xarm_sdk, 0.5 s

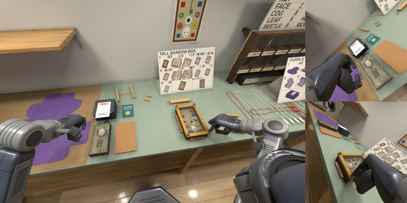R 363 -362 69, 19 29 -94, 71 62 34, 0, tips 21 44 81, 17 47 124, 7 44 75, -10 40 66, -22 39 60. L 408 251 143, 0 0 -100, -99 15 0, 9, tips 18 -30 107, 18 -64 108, 7 -44 74, -10 -40 66, -22 -39 59. Base. Camera 109 -12 619, 67 -11 -73, -17 -99 0
right.set_servo_cartesian([363.2, -361.6, 68.6, 160.3, -4.9, 133.2])
right.set_gripper_position(0)
right.move_thumb(21.1, 43.7, 80.6)
right.move_index(17.3, 47.2, 124.2)
right.move_middle(6.6, 44.0, 74.6)
right.move_ring(-9.9, 39.8, 66.0)
right.move_little(-22.2, 39.0, 59.8)
left.set_servo_cartesian([407.6, 251.2, 142.9, 179.9, 0.0, -98.6])
left.set_gripper_position(78)
left.move_thumb(17.7, -29.9, 106.6)
left.move_index(18.2, -63.7, 107.6)
left.move_middle(6.6, -43.6, 73.6)
left.move_ring(-10.2, -40.2, 65.9)
left.move_little(-21.7, -39.1, 59.4)
base.move(0.0, 0.0, 0.0)

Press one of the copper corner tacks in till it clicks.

right.set_servo_cartesian([363.5, -344.4, 90.2, 160.9, -5.3, 133.3])
right.move_thumb(21.4, 44.0, 80.4)
right.move_index(17.6, 47.1, 123.9)
right.move_middle(6.6, 44.0, 74.5)
right.move_ring(-9.9, 39.9, 66.4)
right.move_little(-22.0, 38.8, 60.0)
left.set_servo_cartesian([408.7, 249.7, 143.2, 179.9, 0.1, -98.6])
left.move_thumb(17.7, -30.0, 106.6)
left.move_middle(6.6, -43.6, 73.5)
left.move_ring(-10.3, -40.2, 65.9)
left.move_little(-21.5, -39.1, 59.4)
